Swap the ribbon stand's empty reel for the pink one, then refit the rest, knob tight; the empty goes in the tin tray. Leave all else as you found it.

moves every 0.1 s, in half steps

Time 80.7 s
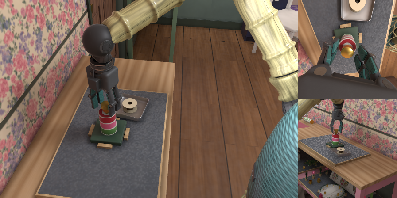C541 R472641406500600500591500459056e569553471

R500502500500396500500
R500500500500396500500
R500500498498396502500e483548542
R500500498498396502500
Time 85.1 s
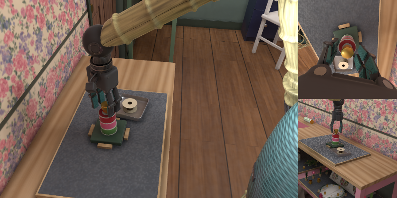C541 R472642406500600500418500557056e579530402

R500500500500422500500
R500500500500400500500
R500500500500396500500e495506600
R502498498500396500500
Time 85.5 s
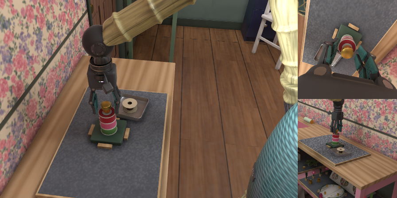C541 R472642406500600500401500483056e578530420

R500500500498396500500
R500500500498396500500e491522597
R500500500500396502500
R500500500500396502500e487532588
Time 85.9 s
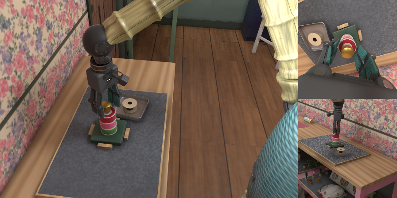C541 R472642406500600500443500418056e576535440

R500500498500396500500
R500500500500398500500
R500500500500398500500e481542578
R502500498500396500500
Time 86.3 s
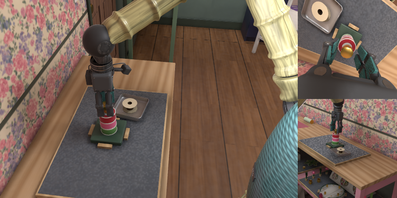C541 R472641406500600500518500402056e573543458

R498502500498396500500
R500502500498396500500e480548562
R500500500500396502500
R500500500500396502500e481550552
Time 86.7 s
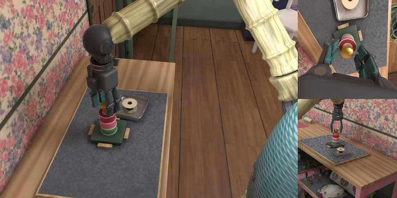C541 R472642406500600500577500436056e569553471

R500500498500396500500
R500500500500396500500e481550544
R500500500500396500500
R502500500500396500500e482548536
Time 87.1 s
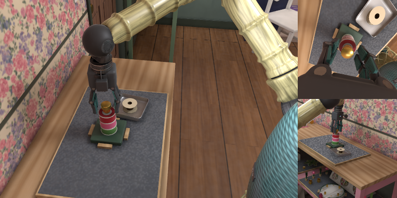C541 R472642406500600500598500519056e565564481

R500500498500396502500
R500502498500396502500e483544529
R500500500500396500500
R500500500500396500500e482544525
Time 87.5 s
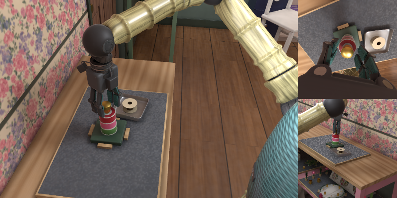C541 R472642406500600500555500583056e561573487

R500500500500398500468
R500502500500432500500
hold
R502500498500530500500e504494497
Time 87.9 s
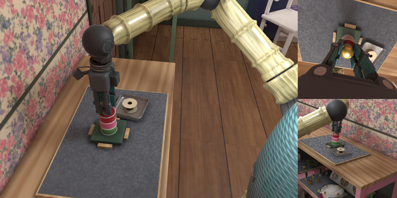C541 R472642406500600500521500598032e559579490

R502500500500578500500
R502500500500602500500e517460479
R502500498500610498500
R502500498500610498500e516456473
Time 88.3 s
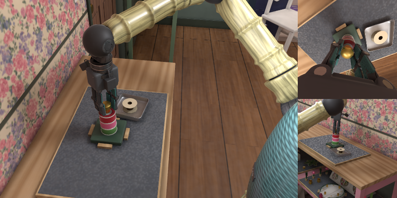C541 R472642406500600499576500565032e562571486

R502500498500608498500
R500500498502606498500
R500500498502608498500e517452460
R500500498502608498500
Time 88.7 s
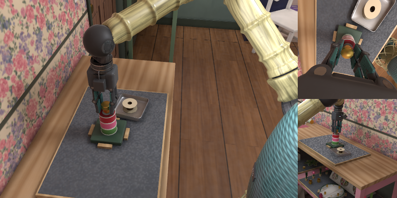C541 R472642406500600500598500479032e566561479

R500500498500606498500e517454456
R500500498500606498500
R500500498500608498500e517452446
R500500498502608498500
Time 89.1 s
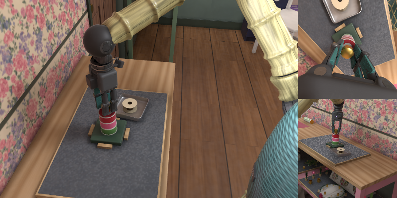C541 R472642406500600499552500415031e570551469

R500500498502606498500e517454436
R500500498500606498500
R498500498500608500500
R500500498502608500500e517458422
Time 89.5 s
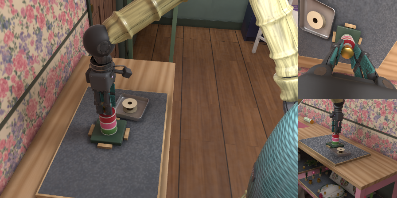C541 R472642406500600499474499404031e574541454

R500500498502606500500
R500500498502606498500
R500500500502606498500e512470408
R500500500502606498500
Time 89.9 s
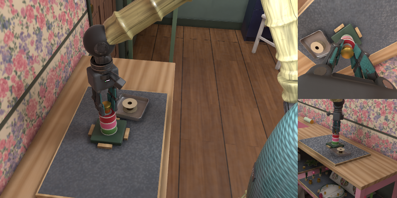C541 R472642406500600499412499452031e577533436

R500500500502608498500
R500500500502608498500e507484399
R500500500502606498500
R500500500502606498500
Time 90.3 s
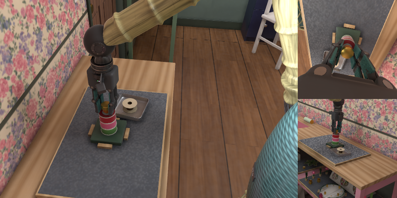C541 R472642406499600499402499521031e579530415

R500500500501604496500e499504401
R500500500502570498500
R500500500502528498500
hold
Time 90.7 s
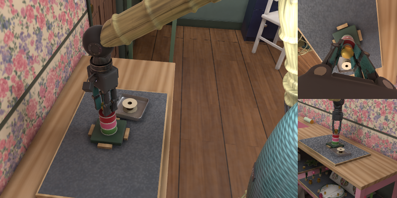C541 R472642406500600500426500567031e579530400

hold
R502500500500498500524e501498516
R502500500500490500500e501496530
R500500500500454500500e500496557
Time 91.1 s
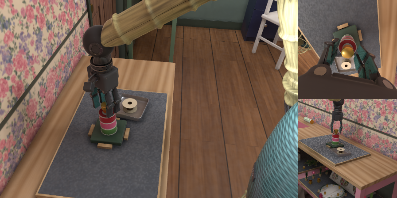C541 R472642406500600500421500562056e579530403

R500500498500414500500
R500500502500396500500
R500498502498394500500e494510605
R500500498498394500500
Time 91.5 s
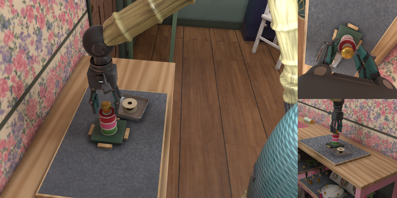C541 R472642406500600500401500489056e578531423

R498500500500392502500e489520599
R500500500500392502500
R500500500500394500500
R500500500500394500500e485536588
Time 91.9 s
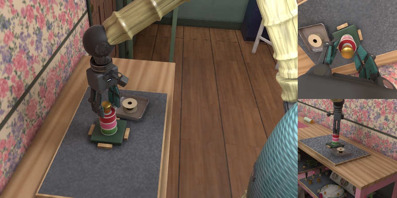C541 R472642406500600500440500420056e576536443

R500500498498394500500
R500500500498394500500
R500500500500394502500e481544574
R500500498500394502500
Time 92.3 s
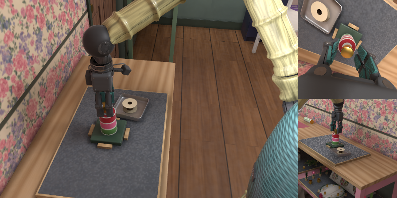C541 R472642406500600500516500401056e572545460

R500500500500394500500e479550565
R500500500500394500500
R500502500500392500500e481550554
R502502498500392502500
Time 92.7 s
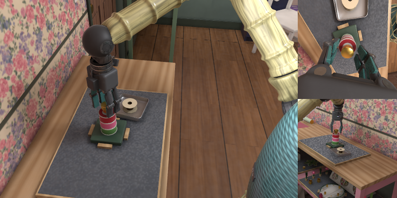C541 R472642406500600500583500444056e568555473

R500500500500394502500e480550546
R500500500500394500500
R500502500500394500500e480550538
R500500498500394500500
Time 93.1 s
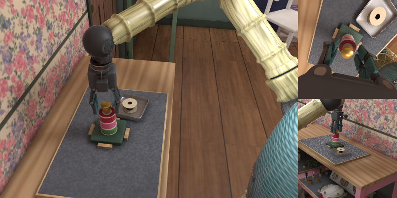C541 R472642406500600500599500511056e564566483

R500500498500392500500e481548530
R500500500500392502500
R500502502500394502500e484546527
R502500500500394500500
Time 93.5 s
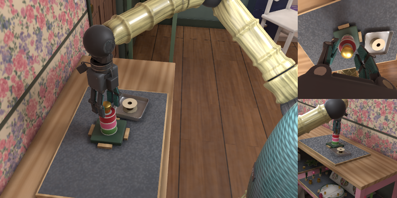C541 R472642406499600500560500580056e560576489

R500500498500400500468e485540519
R500500498500438500500
R500500500500486500500
R500500498500542500500
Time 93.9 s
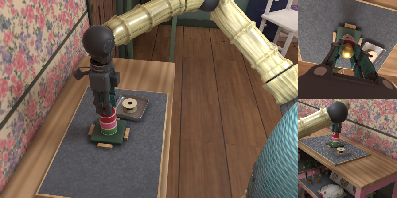C541 R472642406500600500522500597031e558581491

R500500500500588500500e512468486
R500500500500608498500
R500500500500610498500e516456477
R500500500500610498500
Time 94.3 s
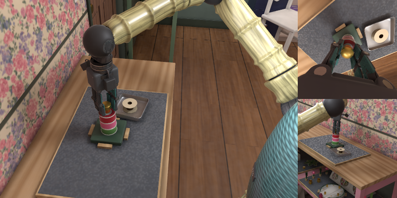C541 R472642406500600499585501553031e561573487

R500500498502610498500e517454469
R500500498502610498500
R500500498502610498500e518452462
R500500498502610498500
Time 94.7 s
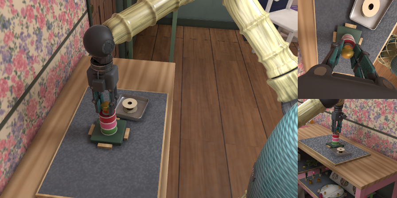C541 R472642406500600499598500483031e565563480

R500500498500610498500e516450454
R500500498500610498500
R500500498500610498500e517452446
R500500498502610498500
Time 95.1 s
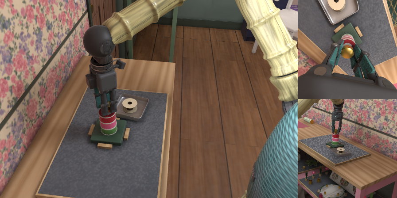C541 R472642406500600500544500410031e569552470

R500500498500608498500e518454438
R500500498500608498500
R500500498500610498500e518456428
R500500498500610498500
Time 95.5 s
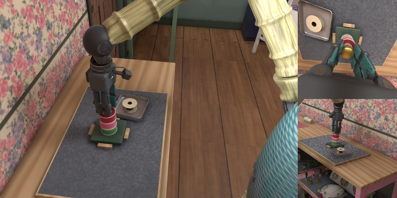C541 R472642406500600499474499404031e573542455

R500500498502610498500e516460418
R500500498502610498500
R500500498502610498500
R500500498502608498500e511472403
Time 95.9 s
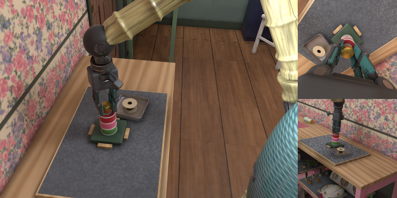C541 R472642406500600499407499464031e577534436

R500500498504608497500
R500500500502610498500e508484397
R500500500502610498500
R500500500502610498500e502498396
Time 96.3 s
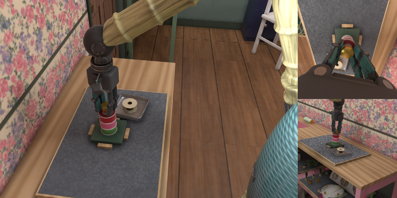C541 R472642406499600499411500545031e579530415

R500500500502602498500
R500500500502562498500
R500500500502522498500
hold
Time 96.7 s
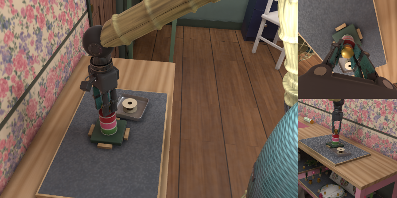C541 R472642406500600500434500575031e579530401

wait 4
R500502500
hold
hold
R500502500500498500525
R500502500500492500500
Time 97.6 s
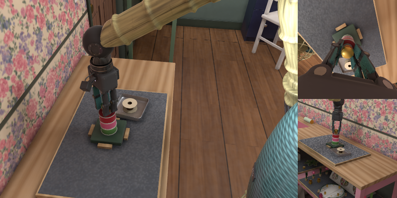C541 R472643406500600500433500574038e579530401

R500502500500454500500
R502500500500412500500e499496587
R500500502500392502500
R500498502498390502500
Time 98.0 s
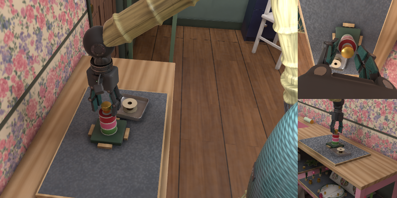C541 R472643407500600500404500529056e578530416

R499500496500392500500e492514603
R500500498500392500500
R500500502500390500500
R500498500500390500500e486530596
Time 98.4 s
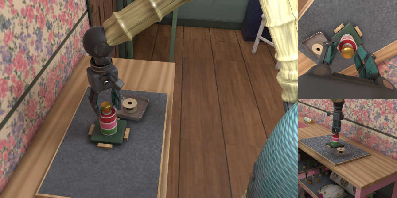C541 R472643406500600500420500440056e576534437

R500500498500392500500
R498502500498392500500
R500500500498390500500e484544584
R502498498500390502500
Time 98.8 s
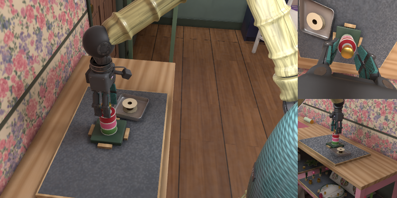C541 R472643406500600500480500402056e573542456

R500500500500392502500e482548572
R500500498500392500500
R500502500500392500500e479552563
R500502500500390500500
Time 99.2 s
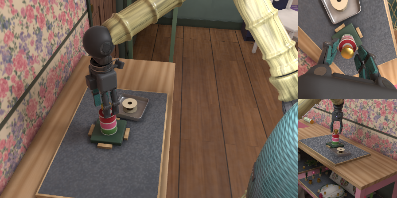C541 R472643406500600500566500425056e569553471

R500500500500390500500e481552552
R500500498500392500500
R500500500500392500500e481550542
R502500498500390502500
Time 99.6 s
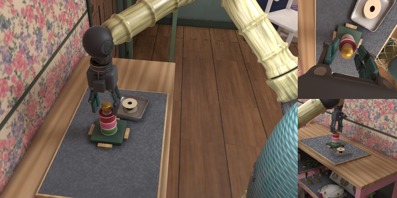C541 R472642406500600500600500498056e564564481

R500502500498390502500e482550536
R500502500500390500500
R500500500500392500500e481548528
R500500498500392500500
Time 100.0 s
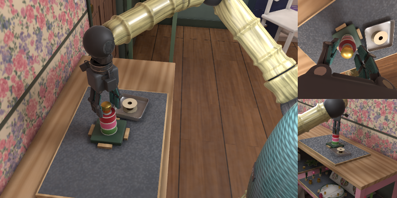C541 R472642406500600500569500573056e561574488

R500500500500390500500e484546523
R500500500500398502465
R500502500500436502500
R502500498500484500500
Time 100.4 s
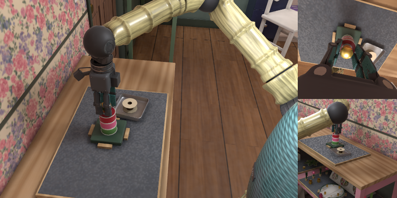C541 R472643406500600500516501599031e558581491

R502498498500538498500e503488493
R500500500500582498500
R500500500500600500500e513464481
R500500500502602500500
